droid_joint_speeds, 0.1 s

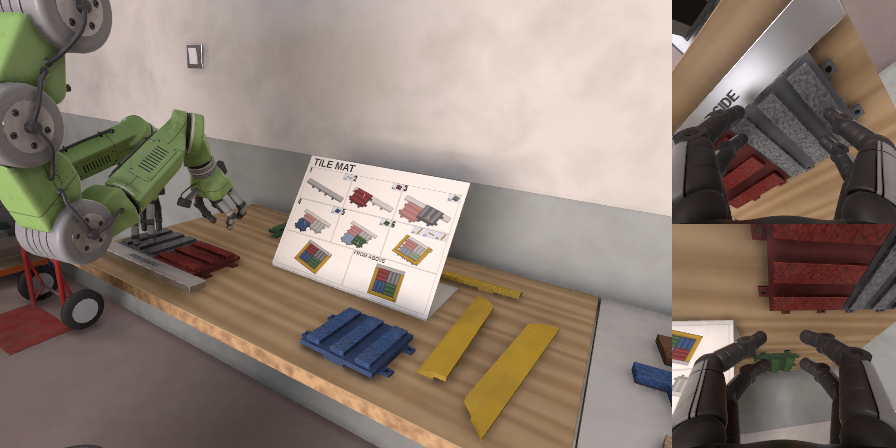R joints -15 -31 42 108 34 -106 -46, 468 -93 905, 51 14 -85, -11 99 10, 36, tips 19 -26 146, 18 25 146, -18 26 146, -18 -25 146. L joints -14 -23 40 95 57 -144 -61, 395 117 829, 3 -1 -100, 67 74 1, 88, tips 18 52 146, 18 -52 146, -18 -52 146, -18 52 147. Torso joints 715. Base. Camera -218 -864 1227, 80 52 -31, 56 -82 6

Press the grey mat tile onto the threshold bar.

[0.00, 0.00, 0.00, 0.00, 0.00, 0.00, 0.00, 0.72, 0.000, 0.000, 0.000, 0.000, 0.000, 0.000, 0.000, 0.000, 0.000, 0.000, 0.000, 0.000, -0.07, -0.05, -0.19, 0.28, -0.01, -0.04, -1.13, 0.30, 0.000, 0.000, 0.000, 0.000, 0.000, 0.000, 0.000, 0.000, 0.000, 0.000, 0.000, 0.000, 0.000, 0.000, 0.000, 0.00]
